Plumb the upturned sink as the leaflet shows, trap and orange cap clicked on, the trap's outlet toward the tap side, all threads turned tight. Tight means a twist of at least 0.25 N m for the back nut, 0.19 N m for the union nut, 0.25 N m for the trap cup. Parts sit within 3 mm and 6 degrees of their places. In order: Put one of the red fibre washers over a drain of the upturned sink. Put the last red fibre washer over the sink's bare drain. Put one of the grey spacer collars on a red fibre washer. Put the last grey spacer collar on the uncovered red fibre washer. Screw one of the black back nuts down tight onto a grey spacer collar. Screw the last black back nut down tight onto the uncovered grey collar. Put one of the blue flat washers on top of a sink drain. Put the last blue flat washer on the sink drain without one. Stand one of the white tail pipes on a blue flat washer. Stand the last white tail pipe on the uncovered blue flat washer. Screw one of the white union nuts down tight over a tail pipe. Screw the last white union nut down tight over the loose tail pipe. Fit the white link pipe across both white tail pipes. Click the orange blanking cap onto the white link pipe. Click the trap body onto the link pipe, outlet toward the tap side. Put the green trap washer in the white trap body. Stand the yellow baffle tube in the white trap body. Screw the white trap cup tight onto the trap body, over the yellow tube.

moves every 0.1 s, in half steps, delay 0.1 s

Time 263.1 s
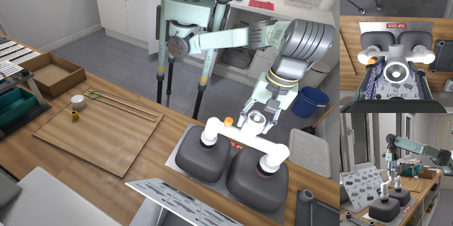C547 R568598337500600499588500452056e591568420

R501530498
R501534498
hold
hold
hold
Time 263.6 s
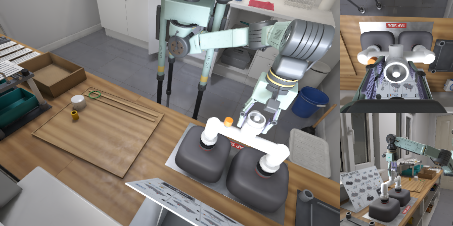C547 R568599338499600499588500452056e591568420

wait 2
R500526497
R500520497
R500512497
R501504498
R500496500
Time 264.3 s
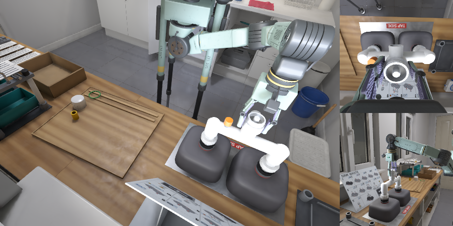C547 R568599337500600500588500452056e591568419

R500492500500500500500
R500490500
hold
hold
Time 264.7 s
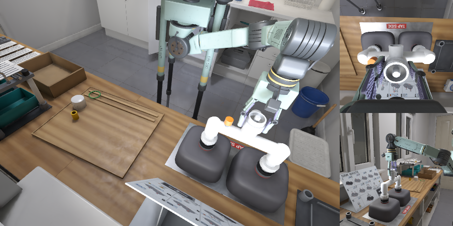C547 R568597337500600500588500452056e590567419

hold
hold
R500504500
R500508500
R500508500
